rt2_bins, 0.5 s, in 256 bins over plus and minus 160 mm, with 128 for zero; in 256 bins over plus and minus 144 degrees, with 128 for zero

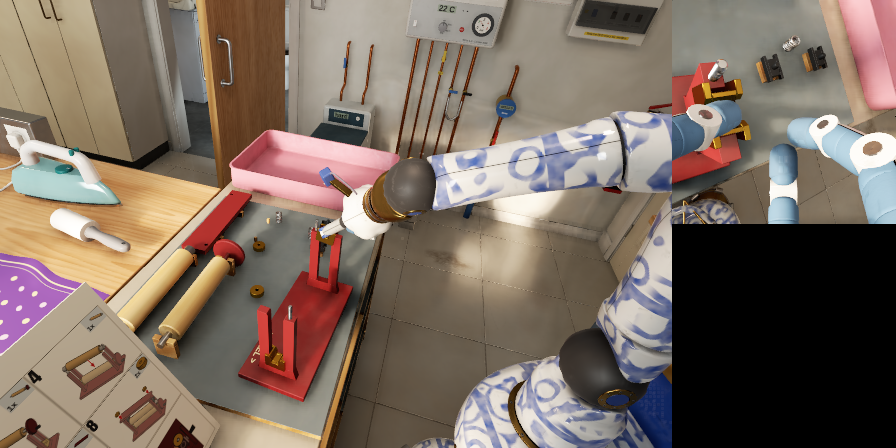R 427 -276 186, 22 -65 -73, -87 -46 16, 24, tips 0 -37 145, 10 6 147, -10 6 147. Base. Camera 517 308 621, -9 -80 -60, -100 6 8

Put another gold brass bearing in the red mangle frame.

0 128 128 128 128 128 128 179 128 125 127 128 128 128 128 128 128 128 128 128
